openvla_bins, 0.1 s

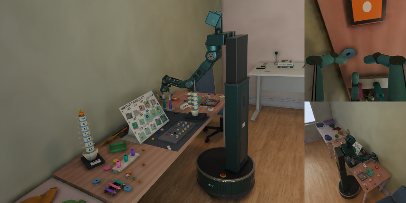R 140 -21 2394, 12 94 33, 30 29 -91, 46, tips 0 -31 136, 27 16 136, -27 16 136. Base. Camera 841, -12 -94 -33

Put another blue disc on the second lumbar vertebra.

128 128 130 128 128 128 79 128 128 128 128 128 128 128 128 128 128 128 128
